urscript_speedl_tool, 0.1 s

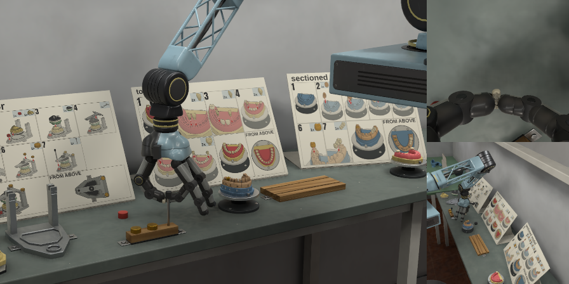R -110 561 1626, 0 100 0, 96 0 -28, 3, tips 0 -16 158, 30 103 172, 0 10 160, -30 104 172. Camera 600, 0 25 97, 100 -1 0

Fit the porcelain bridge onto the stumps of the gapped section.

speedl(in_tool([0.012, 0.015, -0.212, 0.01, -0.02, -0.27]), a=5)
rq_move(255)
set_thumb([0.000, 0.000, 0.000])
set_index([0.000, 0.000, 0.000])
set_middle([0.000, 0.000, 0.000])
set_ring([0.000, 0.000, 0.000])
